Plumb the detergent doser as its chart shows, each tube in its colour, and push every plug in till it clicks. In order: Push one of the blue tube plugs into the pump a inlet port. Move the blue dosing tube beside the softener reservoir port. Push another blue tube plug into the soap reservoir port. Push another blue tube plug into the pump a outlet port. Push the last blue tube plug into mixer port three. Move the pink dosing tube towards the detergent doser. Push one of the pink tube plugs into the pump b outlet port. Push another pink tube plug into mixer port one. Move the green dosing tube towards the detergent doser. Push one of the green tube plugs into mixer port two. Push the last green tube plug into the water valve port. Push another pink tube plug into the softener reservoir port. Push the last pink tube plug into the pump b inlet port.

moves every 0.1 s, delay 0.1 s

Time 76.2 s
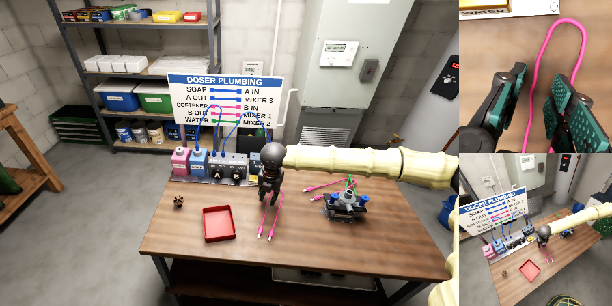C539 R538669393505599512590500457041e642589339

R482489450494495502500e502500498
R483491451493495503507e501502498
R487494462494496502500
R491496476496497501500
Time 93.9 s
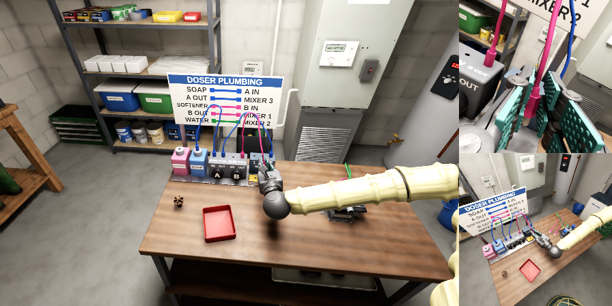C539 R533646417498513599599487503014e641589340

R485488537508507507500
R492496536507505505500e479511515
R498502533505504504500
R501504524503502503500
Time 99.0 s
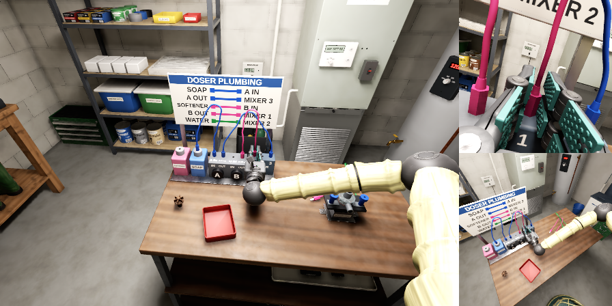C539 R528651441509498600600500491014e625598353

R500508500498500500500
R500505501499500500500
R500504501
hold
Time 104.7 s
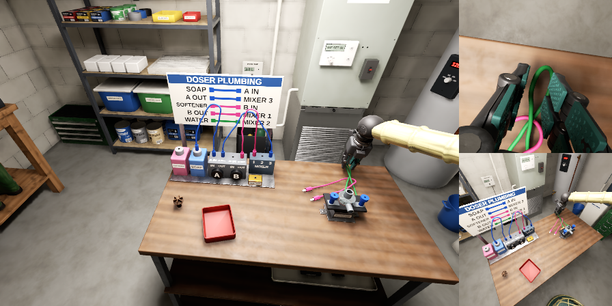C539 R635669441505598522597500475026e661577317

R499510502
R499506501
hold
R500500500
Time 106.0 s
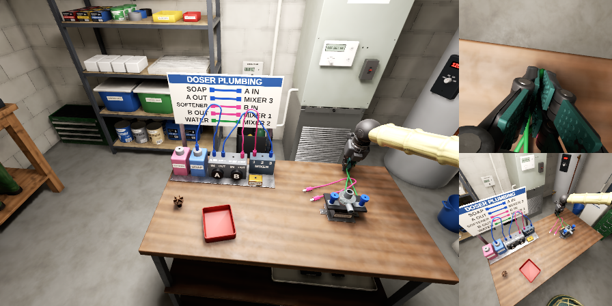C539 R636673443506597522597500475005e659578320

R500500500
R501500500
hold
hold
hold
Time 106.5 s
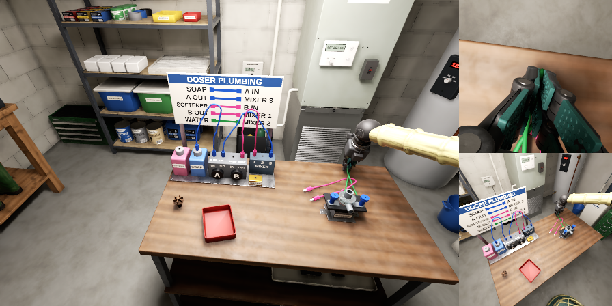C539 R636674443505597522597500475005e659578320

R498495499501500500500
R497488498502500499500
R496478497503500499500
R495469495503501499500
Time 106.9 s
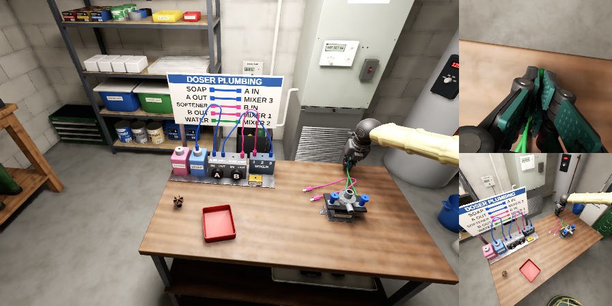C539 R636671442506597523597500475005e660578318

R494461494504501499500
R493456493505500499500
R493454493506500498500
R492454493505501498500e509494484
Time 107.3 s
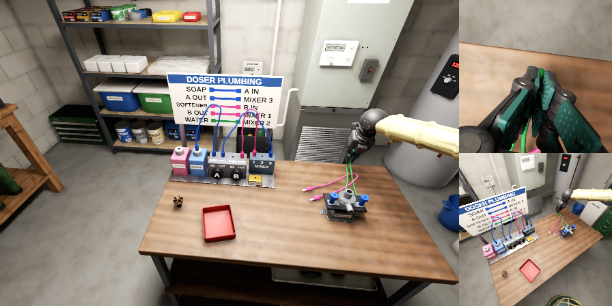C539 R633656440508595530597500474005e664574312

R492455493504502499500e508496485
R492455492503501499500e506494488
R492455491502501499500e505495490
R492455490501502500500e504493491
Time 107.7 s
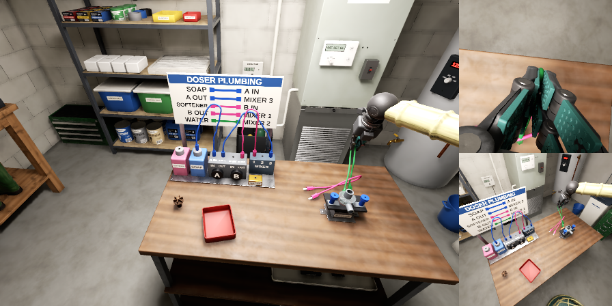C539 R630633436510592537596500473005e669570304

R492456490501502500500e503492493
R492455490501502499500e502493495
R491455489500502499500
R491456490500502500500
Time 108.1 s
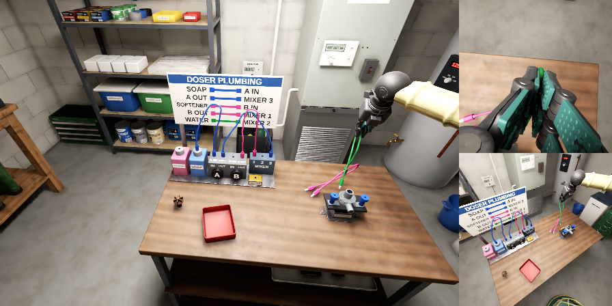C539 R627617433512592538595500470005e670568301

R492460491500502500500
R493467492500502500500
R495477495
R497486497500501499500
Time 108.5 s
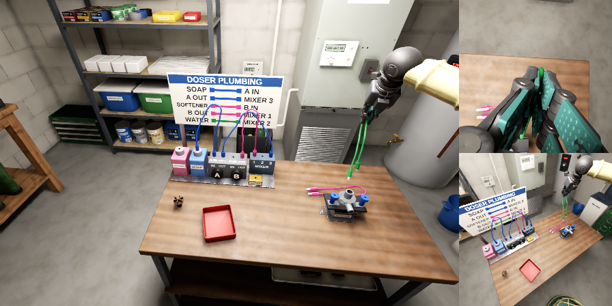C539 R624600429513591538594501467005e670565301

R498493499
R498497499500500500500
hold
hold
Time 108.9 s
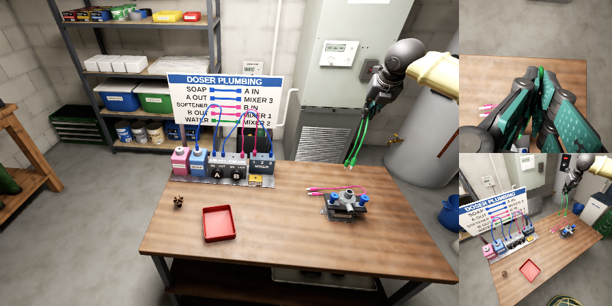C539 R624596428514591538594500466005e670564301

hold
hold
hold
hold
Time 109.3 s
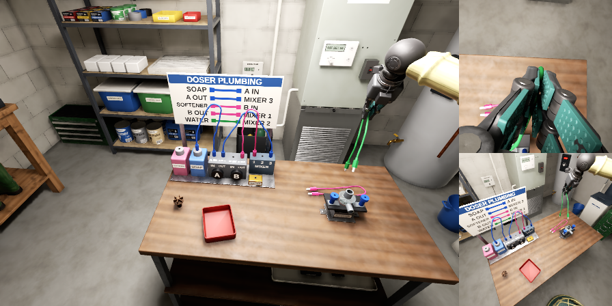C539 R624596428513591538594500466005e670564301

hold
hold
hold
hold
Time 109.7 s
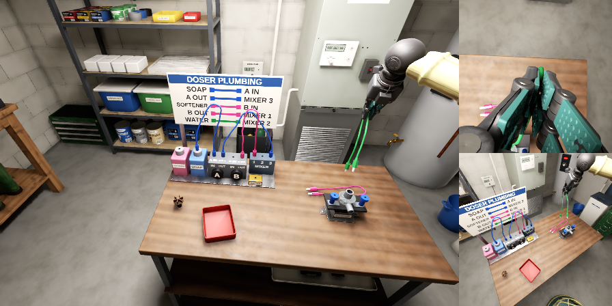C539 R624596428513591538594500466005e670564301

hold
hold
hold
hold
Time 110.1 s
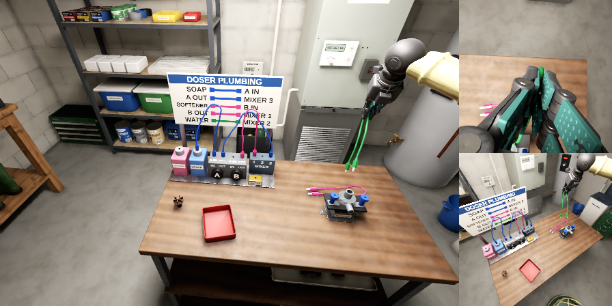C539 R624596428513591538594500466005e670564301

hold
hold
hold
R492498498
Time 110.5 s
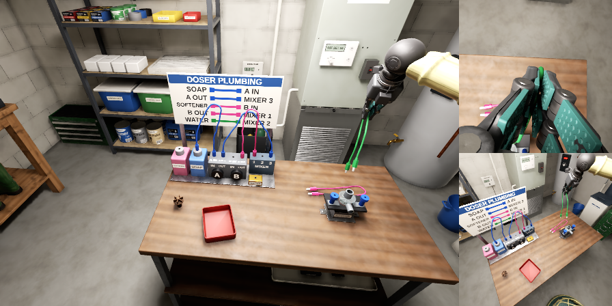C539 R624596428513591538594500466005e670564301

R483496497
R469493494499500500500
R457490491
R446489488498500500500
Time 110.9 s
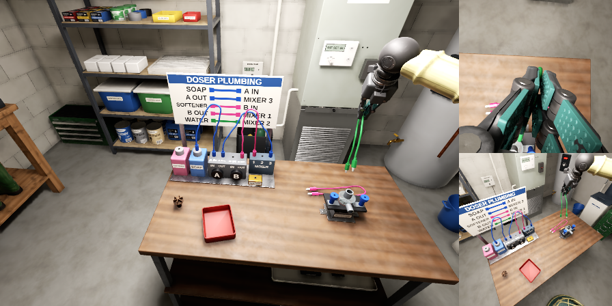C539 R616595427513592538594500466005e668562303

R441490484498501500500e487491521
R444496477498502501500
R451505469497502501500
R461513460497502501500
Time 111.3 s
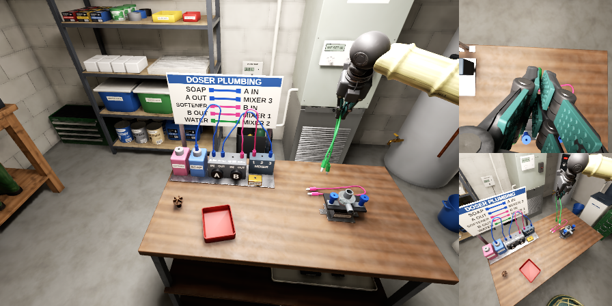C539 R591592418514592535593499464005e663558311

R470521453497503501500
R474526449496504500500
R473527447495505500500
R470526447495505500500
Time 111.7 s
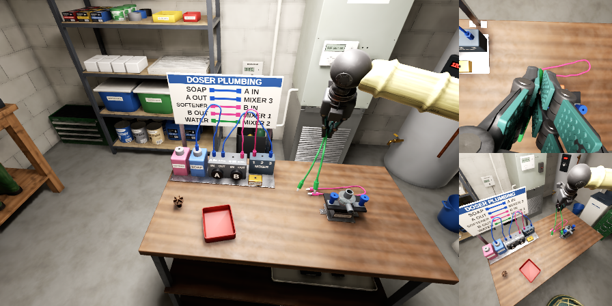C539 R578599400515593532592498461005e664559310

R471526448496504500500e500506502
R475528459497503500500e496506507
R479530473497503499500e493505513
R481533494498503498500e487501521
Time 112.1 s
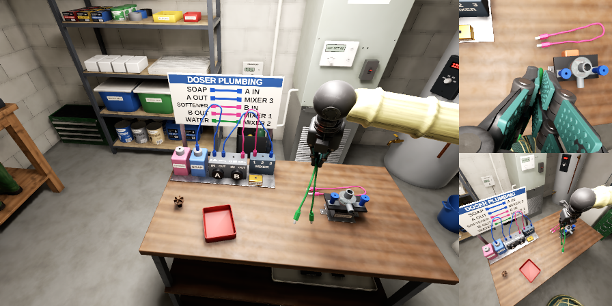C539 R567611380518595527589496455005e664561311

R483535512500502497500e483501526
R486535524501501497500e480503528
R488536530501501497500e479506529
R490537532502501497500
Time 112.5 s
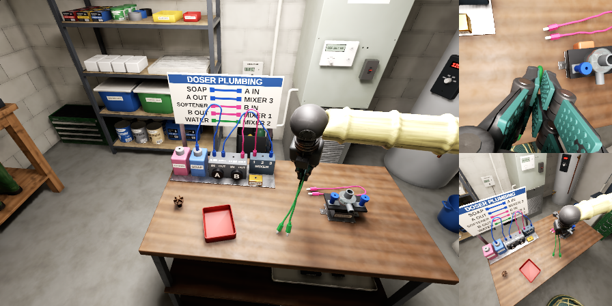C539 R560626383523594525588491452005e657561322

R490537530502501497500
R490536524501500497500
R491535517500500498500
R492535512
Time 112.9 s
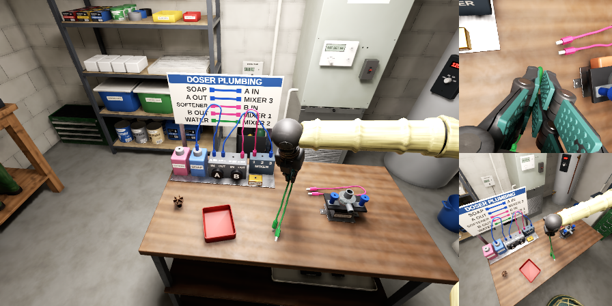C539 R555642395528592526586487451005e647564334

R493535508500500500500e488515513
R493535507499500500500e487517513
R492534506499501500500
R493531505499501500500
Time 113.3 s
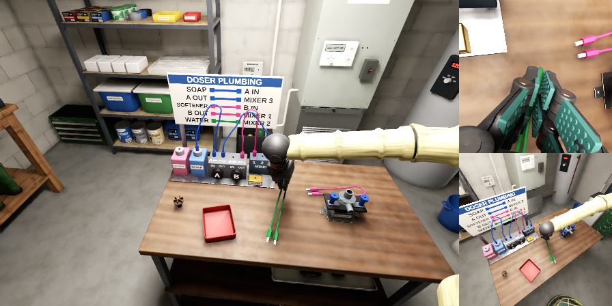C539 R552658399529592525586486451005e641570341

R494526504499500500500
R496518503
R497511502500500500540
R498505501500500500500
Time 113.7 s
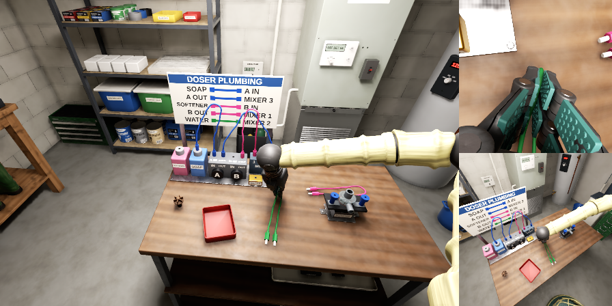C539 R549670402530593523585485450005e635575345

hold
hold
hold
hold
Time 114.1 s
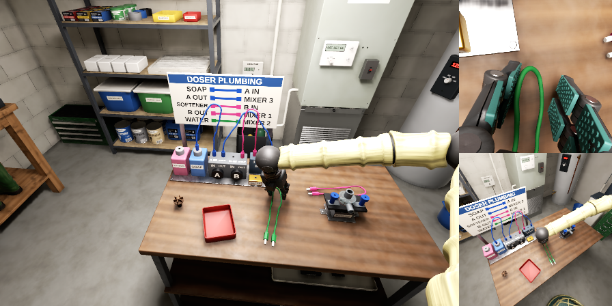C539 R549671402530593523585485450045e635575346

hold
R498495497
R496491493
R492486486499499501500
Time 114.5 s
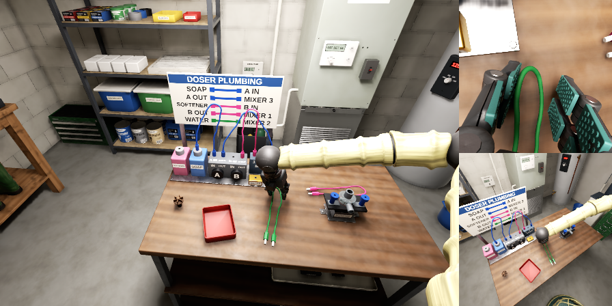C539 R549669401530593523585485450045e635574345

R488483477497498502505
R485486467495495505500
R484491459492492508507e514501488
R483495453490491510500e516505486
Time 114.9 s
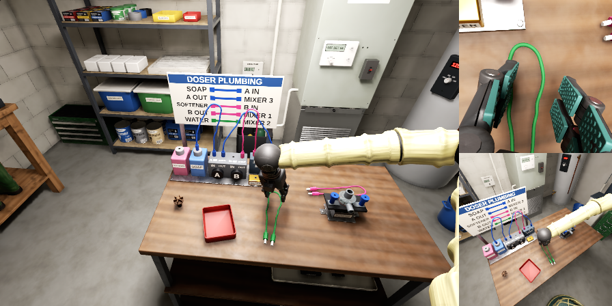C539 R543663390523595520589487456053e639572342

R482498451489490511504e515506486
R483500452488490511500
R484499457489491510500
R488498467492493508500
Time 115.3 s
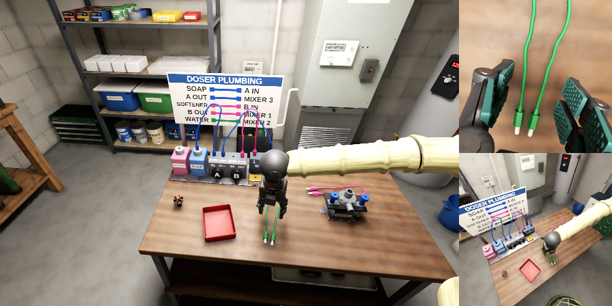C539 R537662372508599508595495469058e644573338

R492500478494495505500
R496501490
R498501497499500501503
hold
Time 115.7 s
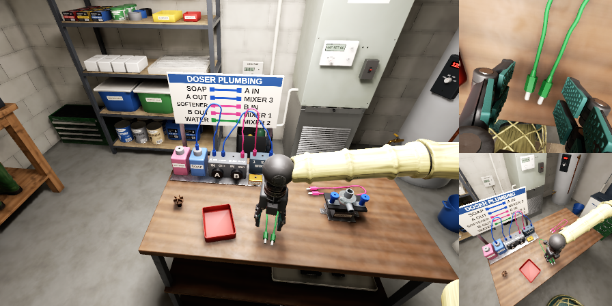C539 R533662362500600500597500477058e646574335

hold
hold
hold
R499504504500499500493
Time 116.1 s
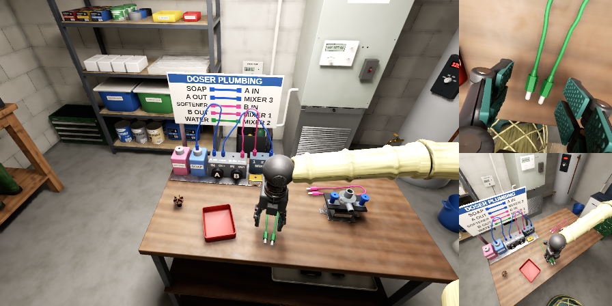C539 R533662361500600500597500476061e646574335

R498509508500499500482
R497514512499498500500
R496517514499498499475
R496518514500498500500e492509508
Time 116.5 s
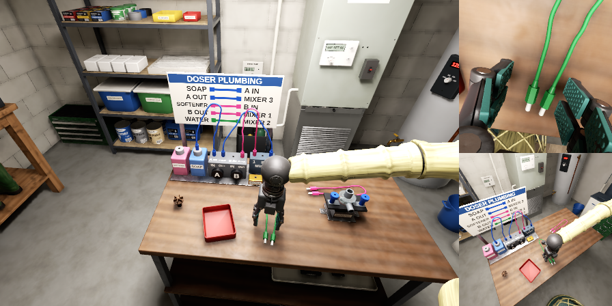C539 R532666366500600499598500478061e645575337

R497518510
R499516505
R500513502
R499510500
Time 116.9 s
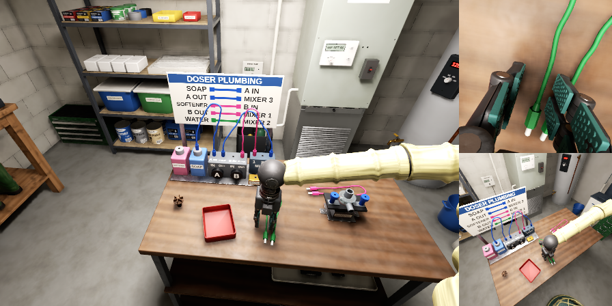C539 R532675369500600499598500480036e641579340

R500507499
R506503498
R511501497
R511499497
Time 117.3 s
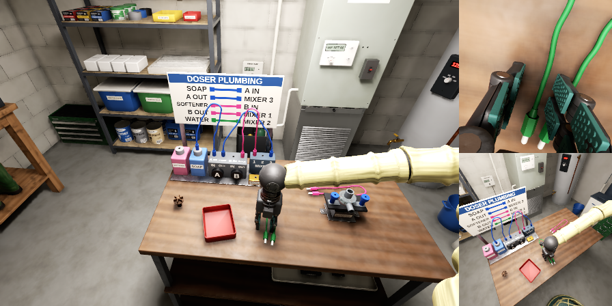C539 R533677369500600499598500480036e642580340

R508499498500500499497
R499500497
R491500495500500500494
R490500490
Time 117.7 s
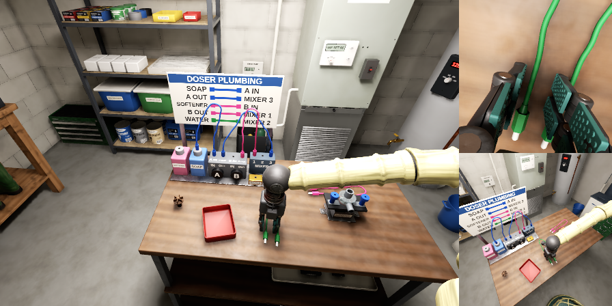C539 R535677367500600499598500480031e644580338

R493500486e499504501
R497500486e500505499
R499500488
hold
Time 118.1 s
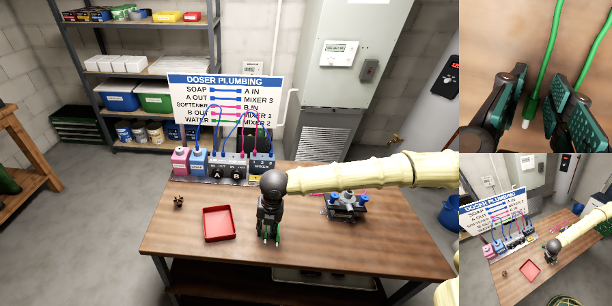C539 R533677362500600500598500480030e643581339

R499500497500500500497
hold
R499500500500500500473
hold
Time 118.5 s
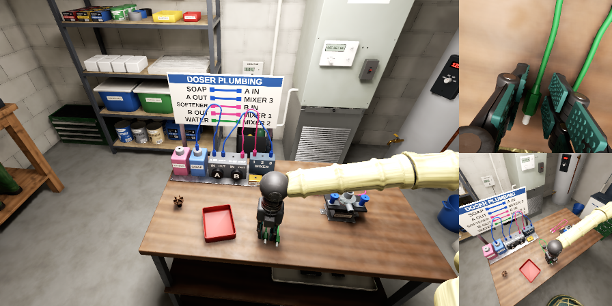C539 R532677361500600500598500480016e644581338

hold
hold
R500494500
R500485500
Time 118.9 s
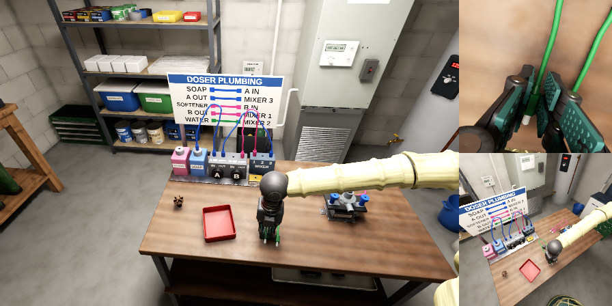C539 R532677361500600500598500480015e644581338

R500479499
R500477499
R500482500
R499491500
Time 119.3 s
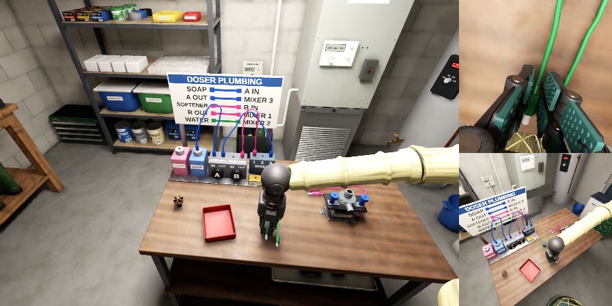C539 R533668361500600500598500480015e645578337

R499498500
hold
hold
R503493498
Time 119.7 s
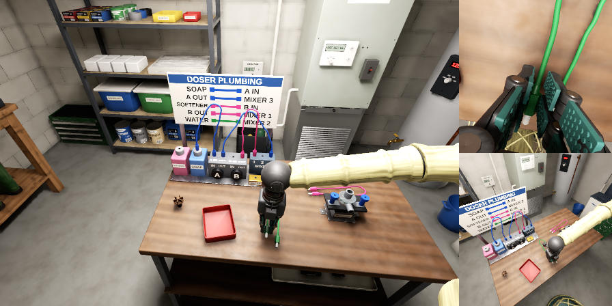C539 R533667361500600500598500480015e645577337

R507485496
R512473498502501499500e513491486
R515464503506501498500e515489483
R515463514513501497500
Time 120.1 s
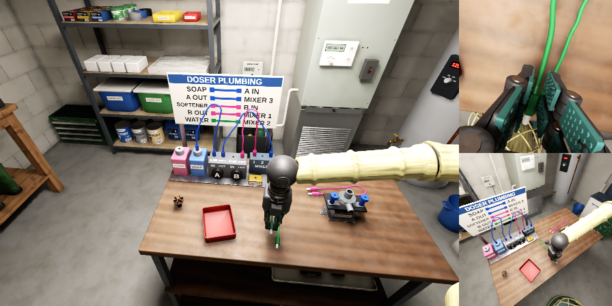C539 R536659361500600502598500479015e649574333

R513468526521501495500
R508477537528501493500
R504486544533502492500
R501491546536502491500e487505516
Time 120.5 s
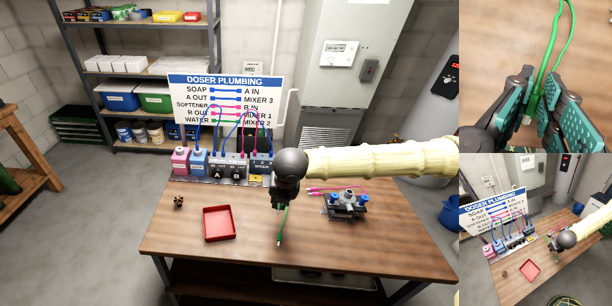C539 R542646376510591541597500477015e651569330

R500494547537501491500e484511519
R500497546537501491500e479514522
R499499546537501491500e477517524
R498501545537500490500
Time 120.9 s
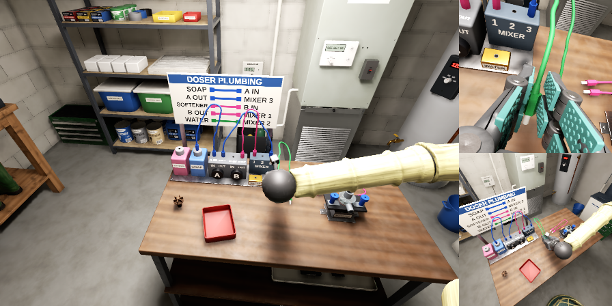C539 R542644396521555581597500475015e643574339

R496501544537500490500
R491499542534500491500
R485496540530499493500
R481493541523499494500
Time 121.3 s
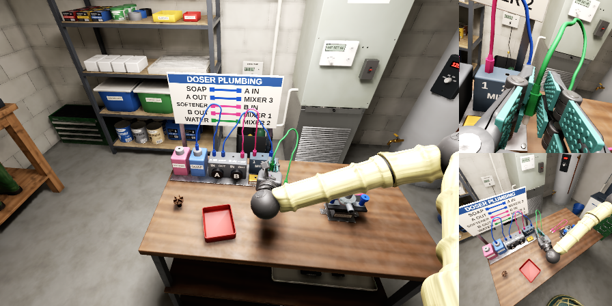C539 R540643413526513596597500474015e633580347

R481492543515500496500
R487495543507500498500
R495501540503499499500
R500504530
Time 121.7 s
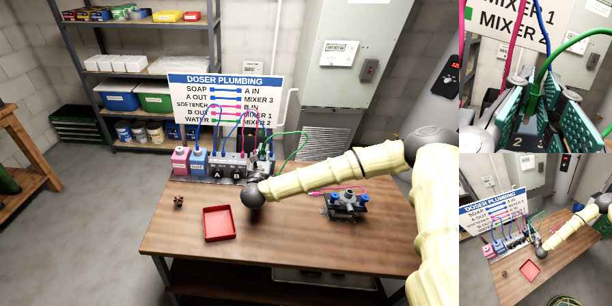C539 R535641431526492596597500474015e621582356

R502506519
R501504509
hold
hold
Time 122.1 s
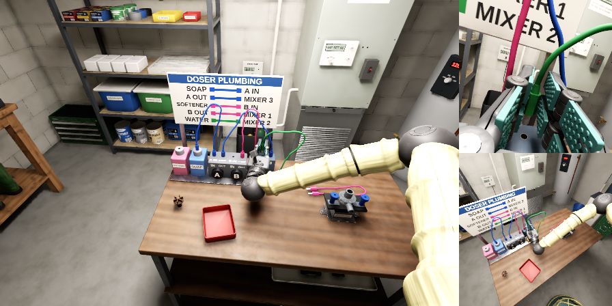C539 R535642439525492596597500475015e619583357

hold
hold
hold
hold
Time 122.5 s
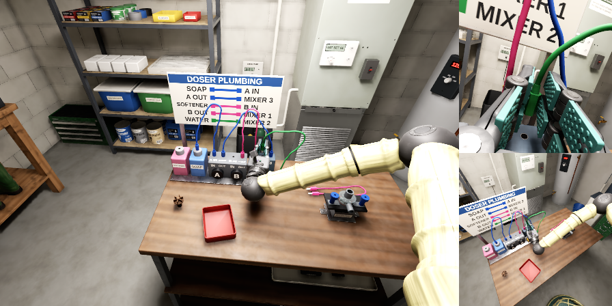C539 R535642438525492597597500475015e619583357

hold
R500502499499500500500
R500504498
R500504497499500500500
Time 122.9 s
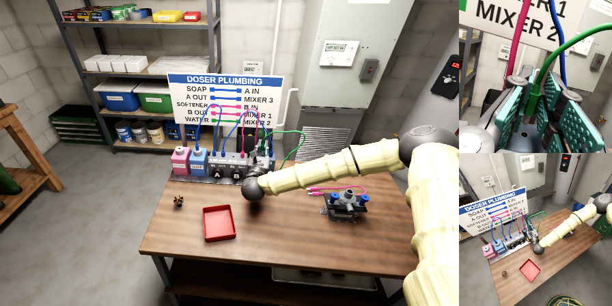C539 R535643438525493597597500475015e619583357

R500504497499500500500
R501504498498500501500
R501505498
R500504499499500500500
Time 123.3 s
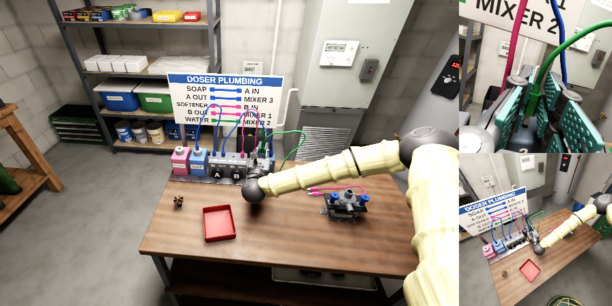C539 R536645437525495597597500475015e619584357

R500503501
R500502502
R501502502
R501501502
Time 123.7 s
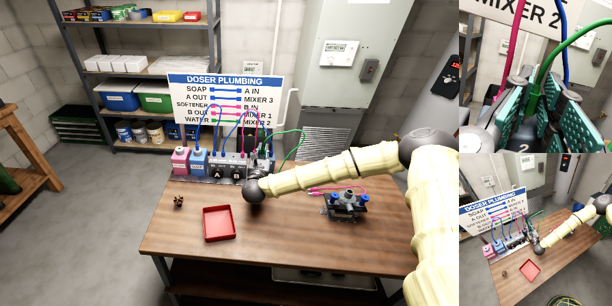C539 R536647438525496597597500475015e619584357

R501501502
R500502502
R500502502
R501502502
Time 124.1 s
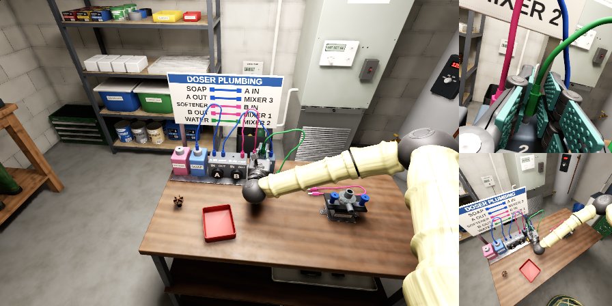C539 R536648439525496597597500475015e619585357

R500500500
hold
hold
R500499500
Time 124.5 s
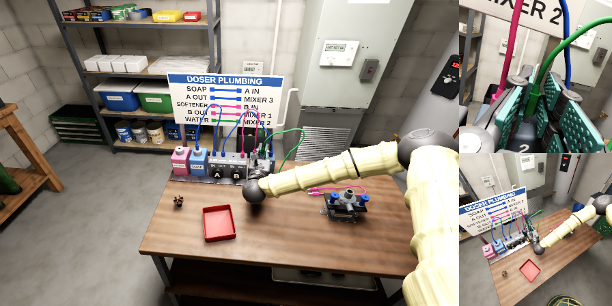C539 R536648439525496597597500475015e619585357

hold
hold
R500502500
R500505500
